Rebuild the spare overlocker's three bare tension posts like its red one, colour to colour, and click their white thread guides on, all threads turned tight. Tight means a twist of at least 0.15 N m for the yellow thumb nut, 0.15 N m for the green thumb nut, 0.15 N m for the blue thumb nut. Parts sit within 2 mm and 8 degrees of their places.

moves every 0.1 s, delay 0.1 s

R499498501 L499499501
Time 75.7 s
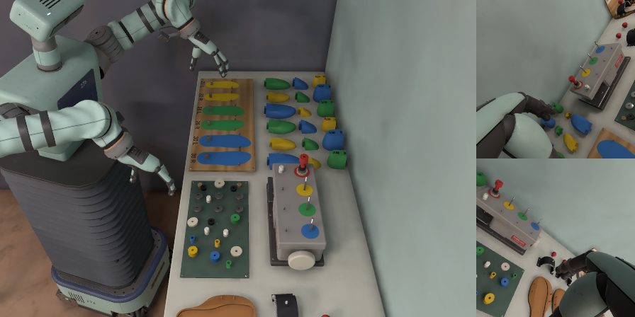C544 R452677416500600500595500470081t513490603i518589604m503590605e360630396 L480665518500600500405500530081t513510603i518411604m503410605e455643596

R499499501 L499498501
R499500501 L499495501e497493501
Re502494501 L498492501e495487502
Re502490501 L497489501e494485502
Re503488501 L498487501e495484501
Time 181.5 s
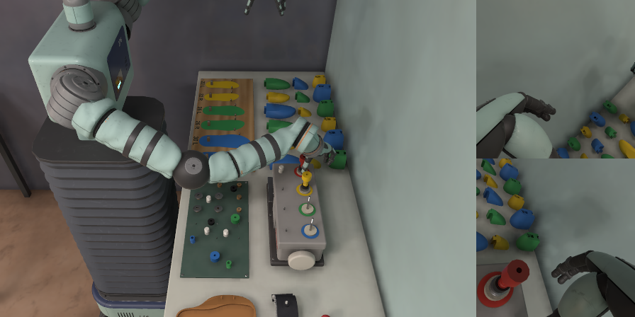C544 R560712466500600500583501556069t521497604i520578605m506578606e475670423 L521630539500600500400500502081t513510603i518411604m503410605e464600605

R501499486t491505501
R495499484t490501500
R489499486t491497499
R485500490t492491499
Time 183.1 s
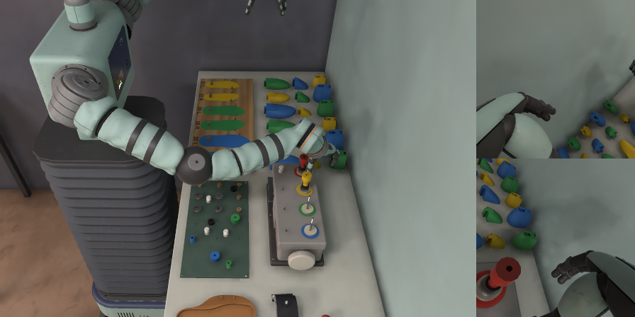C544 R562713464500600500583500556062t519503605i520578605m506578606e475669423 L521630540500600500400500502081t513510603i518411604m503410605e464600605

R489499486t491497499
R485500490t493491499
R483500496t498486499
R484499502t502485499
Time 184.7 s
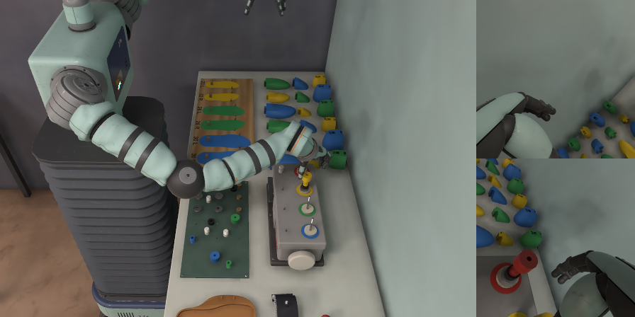C544 R555713464500600499583500556070t514495604i520578605m506578606e472672419 L520630538500600500400500502081t513510603i518411604m503410605e464600605

R510498509t498513501
R510499510
R501499508t497503500
R486498502t499496500
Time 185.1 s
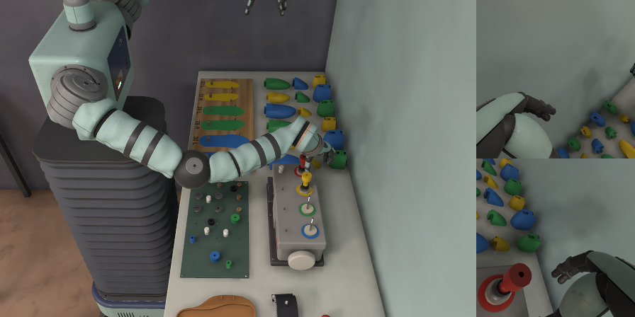C544 R560713468500600499583501556059t513507605i520578605m506578606e475671424 L521630539500600500400500502081t513510603i518411604m503410605e464600605

R478497494t500494500
R479497485
R484498477500495500500
R490500472500485501500
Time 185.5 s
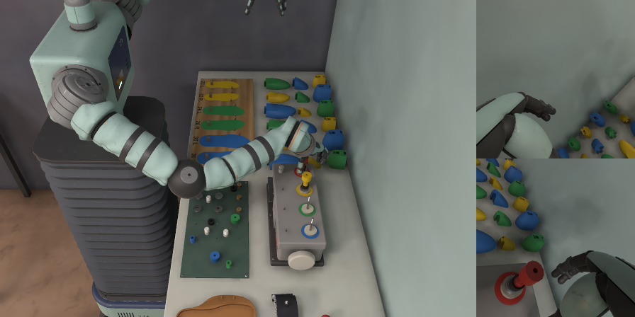C544 R552713464501600499582500557064t513502605i520578605m506578606e469674414 L520630539500600500400500502081t513510603i518411604m503410605e464600605

R494500478500479501500
R497499490500478500500
R499498498500483500500
R499498501500492500500
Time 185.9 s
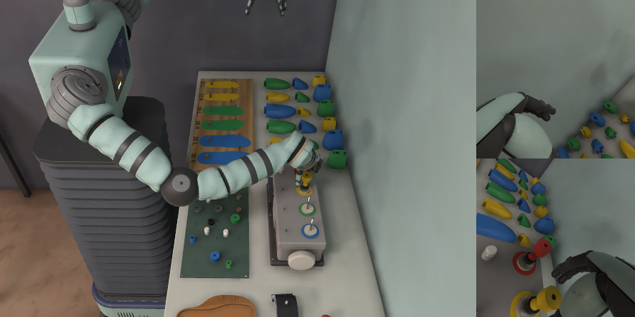C544 R550713457500600500562500578064t513501605i520578605m506578606e469672413 L521630539500600500400500502081t513510603i518411604m503410605e464600605

R498498501500498500500
hold
hold
hold
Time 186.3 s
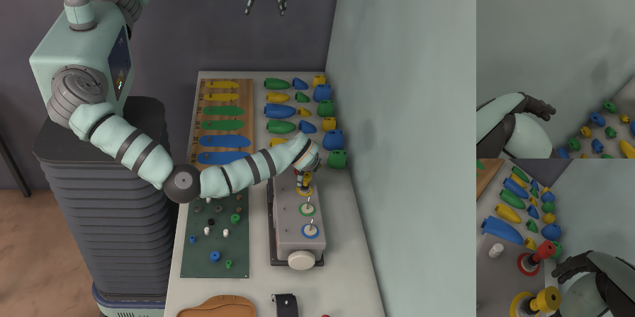C544 R550713457500600500559500581064t513501605i520578605m506578606e469672413 L521630539500600500400500502081t513510603i518411604m503410605e464600605

Rt500501500i500498500m500498500
Rt500507500i500492500m500492500
Rt500510500i500489500m500488500
Rt500510500i500489500m500488500
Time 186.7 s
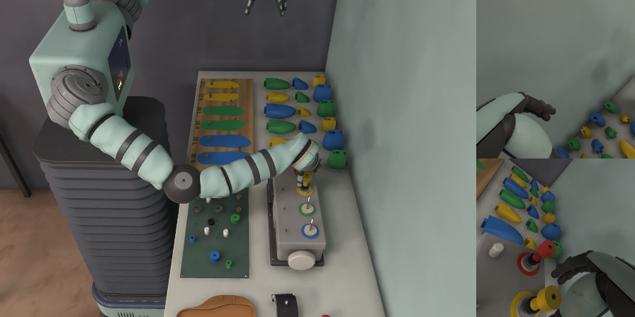C544 R550713457500600500559500581056t513504605i520573606m505574606e469672413 L521630539500600500400500502081t513510603i518411604m503410605e464600605

R499498500t500509500i500489500m500488500
Rt500509500i500488500m500487500
Rt500510500i500488500m500487500
Rt500510500i500494500m500494500
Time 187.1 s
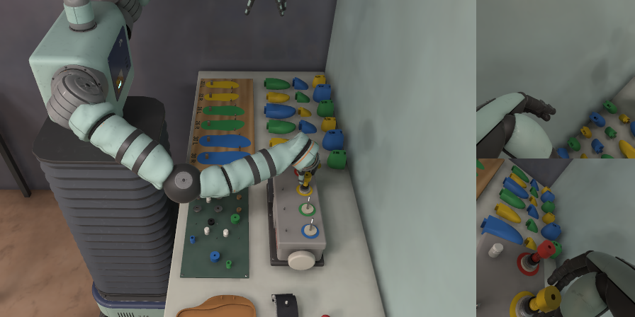C544 R550713457500600499559500581030t513516605i520559606m506558606e470672413 L521630539500600500400500502081t513510603i518411604m503410605e464600605

Ri500496499m500497499
Rt500505498i500497499m500496498
Rt501515495i499492497m499491496
Rt502524491i498487496m499487494
Rt502523491m499487494
Rt502522492i498487496m500487495
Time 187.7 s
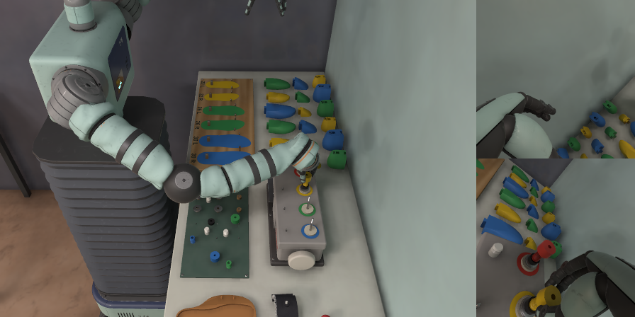C544 R550713457500600500559500581018t513522604i519554605m505553605e470672413 L521630539500600500400500502081t513510603i518411604m503410605e464600605

Rt502520493
Ri499487496
Rm499488495
Rt502523492m499488495
hold
Rt502521493
R498498500500501500500t503522492
R498498500500509500500t503525490i497486495m500486494
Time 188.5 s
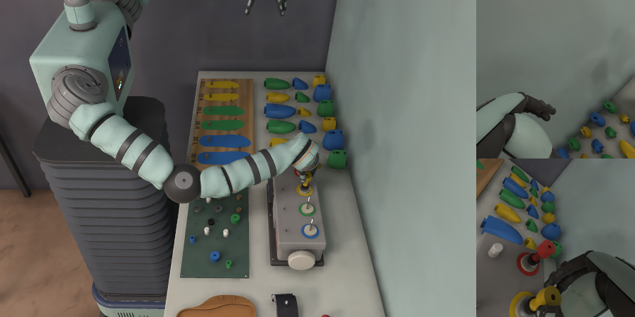C544 R550713457500600500559500581018t513522604i521553605m505553605e469672413 L521630539500600500400500502081t513510603i518411604m503410605e464600605

R498498499500519500500t503523492i497488496m500488495
R498498499500525500500t503521493i497489496
R498498500500528500500t505524491i497487495m498487494
R498498500500531500500t506527490i498486495m498485493
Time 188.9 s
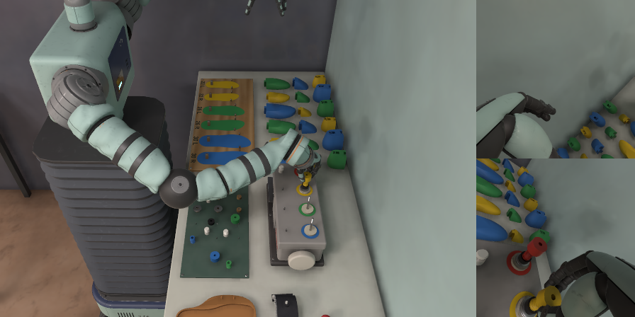C544 R550713457500600500583500555018t511522604i520553605m506553606e467673410 L521630539500600500400500502081t513510603i518411604m503410605e464600605

R498498500500533500500t507530487i498484494m498483492
R499498500500534500500
R499498500500534499500
R498497500499533499500m502485493
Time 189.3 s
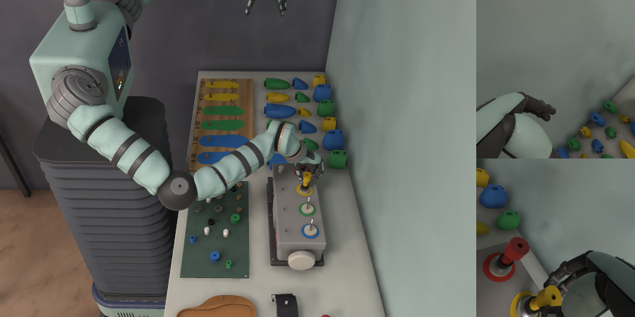C544 R550713457500600500600500508016t510523604i521552605m502552605e467675411 L521630539500600500400500502081t513510603i518411604m503410605e464600605

R499497501499530500500
R499498501500527500500
R498498501500523500500t510527489m499485493
R498497501499514500500t512525491i496487495m498486494
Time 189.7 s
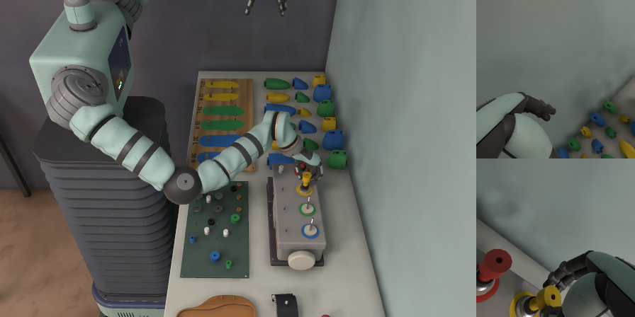C544 R550713457500600500595500468016t508523604i522551605m507553606e469678418 L521630539500600500400500502081t513510603i518411604m503410605e464600605

Rt512522492i496488495m498487494
Rt513521493i496489496
Rt513520493m499488494
R498498500501502500500t513520493i497489496
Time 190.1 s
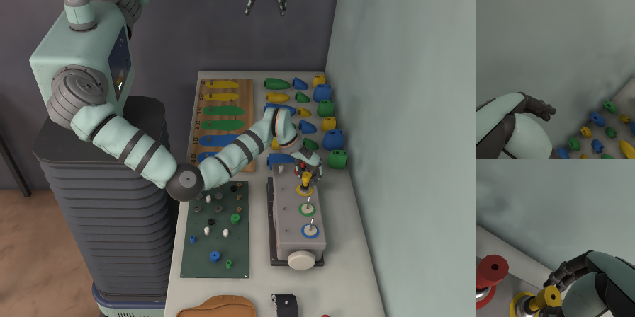C544 R550713457500600499594499465017t509523604i521552605m506553606e469678419 L521630539500600500400500502081t513510603i518411604m503410605e464600605

R499498501501512500500t513521492
R499498501500522500500t513525491i497486495m499486494
R499497502499526500500t513529488i496484494m499485493
R499497502499525500500t513530487i496484493m499484493
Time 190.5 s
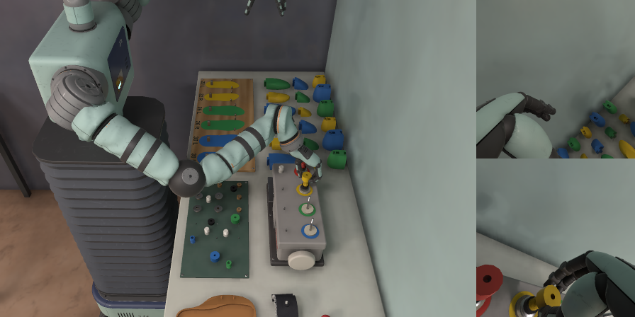C544 R550713457500600500581500441017t510522604i521552605m506553605e471679426 L521630539500600500400500502081t513510603i518411604m503410605e464600605

R499498502500516500500
Rm498484492
hold
hold
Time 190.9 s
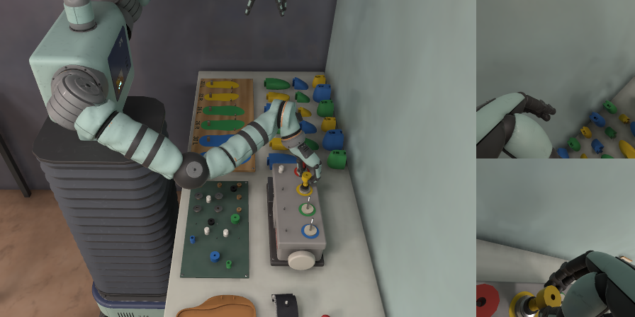C544 R550713457500600500573500431017t509522604i520552605m505553605e472679430 L521630539500600500400500502081t513510603i518411604m503410605e464600605

R498497501500512500500t516530487
R498497501500523500500
R499498501500527500500
R499497501500526500500
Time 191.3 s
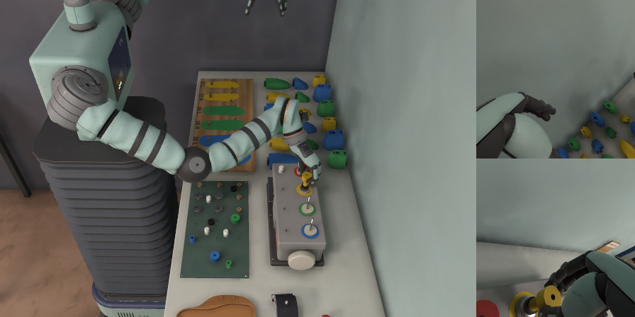C544 R550713456500600500552500415017t509522604i520552605m504552605e474679439 L521630539500600500400500502081t513510603i518411604m503410605e464600605

R499497502499516500500t516531486
R499498501499506500500
Rt507528487
Rt503526489m500482492
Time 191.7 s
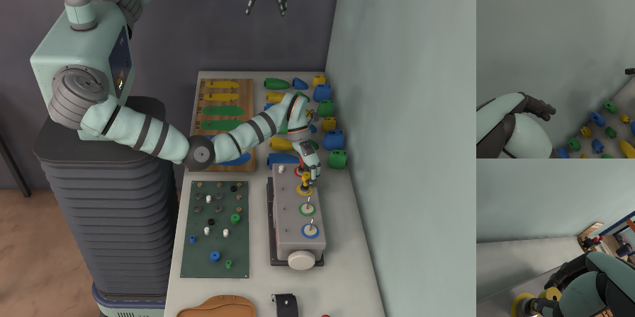C544 R551713456500600499540499408001t527536599i519549604m504552605e475677443 L521630539500600500400500502081t513510603i518411604m503410605e464600605

Rt496508497i499489496m500487494
R494496504500495500500t498491505i500499500m501498500
R494496505500489500500t499486506i501504501m500504501
R494497504500487500500t499485506i500504501m500505501
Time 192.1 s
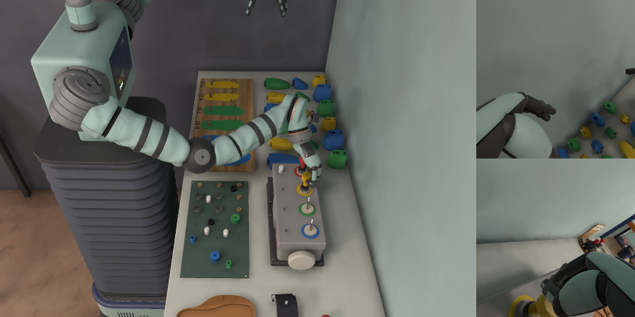C544 R551713456500600499547499412000t527544596i519549604m504551605e474678441 L521630538500600500400500502081t513510603i518411604m503410605e463600605

R495498502500488500500t498486505i500503500m500504500e498500486
R496499502500489500500t497486505i500502500m500503500
R496500501501490500500t494480506i500505500m500506500
R497498499t488473506i500512500m501511500
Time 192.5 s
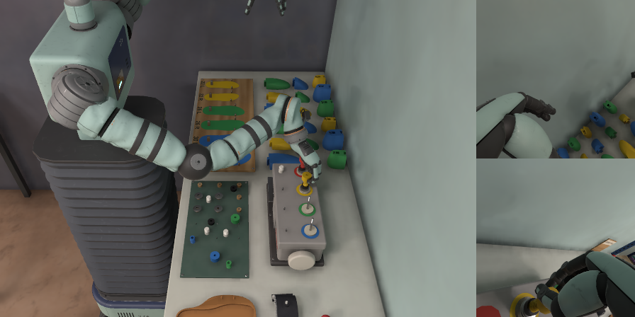C544 R550713457501600499560499420013t527530601i519555605m503557606e473679436 L521630539500600500400500502081t513510603i518411604m503410605e464599605

R498494499500498501500t485475503i500513500m502510499
R496487500500498500500t487484502i500509500m502506500
R489483501500497500500t494498500i501502500m501501500
R471491501500494500500t499504500
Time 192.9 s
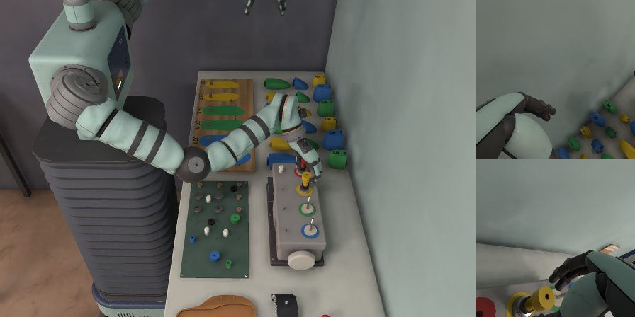C544 R548708457500600500564500423045t512509604i520567605m505566605e472680434 L521630539500600500400500502081t513510603i518411604m503410605e464600605

R454503500500490500500t501505500e472532481
R446512500500488501500i500499500e466533476
R445516501500486501500
R447518501500484501500
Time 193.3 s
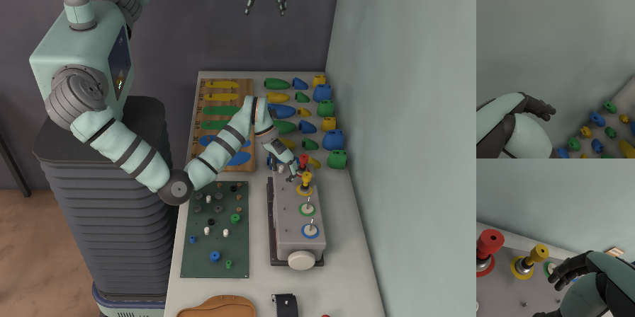C544 R527713458501600500576499435039t513513604i520565605m505565605e457694425 L520630539500600500400500502081t513510603i518411604m503410605e464600605

R448519501500483501500e464516470
R448520501500483501500e465509467
R448521501500484501500e465504467
R450525502500484501500e467500468
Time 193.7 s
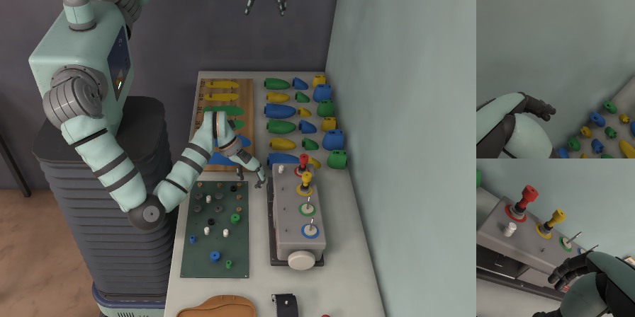C544 R504722459501600500590499457039t513513604i520565605m505565605e441699410 L521630539500600500400500502081t513510603i518411604m503410605e464600605

R454530502500485501500e470495469
R462538501500486501500
R471542500500488501500
R482538500500492501500
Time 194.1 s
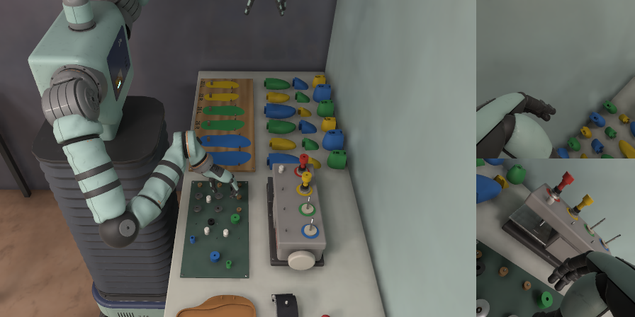C544 R488738459501600499597499477039t513513604i520565605m505565605e429697399 L520630539500600500400500502081t513510603i518411604m503410605e464600605

R492528500500495501500
R497515500
hold
hold
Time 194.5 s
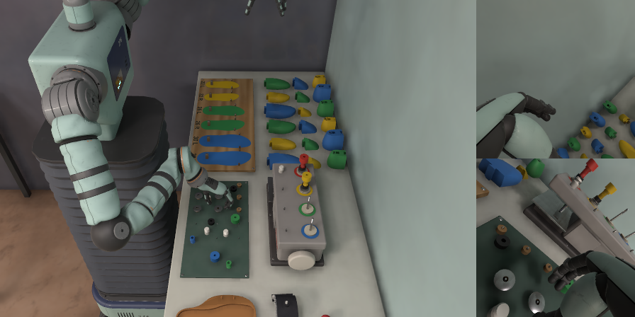C544 R486746459500600499598500481039t513513604i520565605m505565605e427697398 L521630539500600500400500502081t513510603i518411604m503410605e464600605

hold
hold
R499509500t500502500i500498500m500497500e502499500
R499519501t500505500i500495500m500495500e502501501
R499513501m500495500
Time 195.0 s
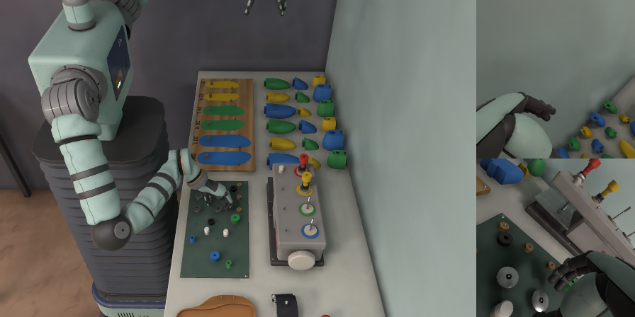C544 R486750459500600499598500481035t513515604i520563605m505563606e428697398 L521630539500600500400500502081t513510603i518411604m503410605e464600605

R499503500t500504500i500495500m500494500
R499499500t500504500i500495500m500494500
Rt500504500m500494500
Rt500504500i500495500m500494500
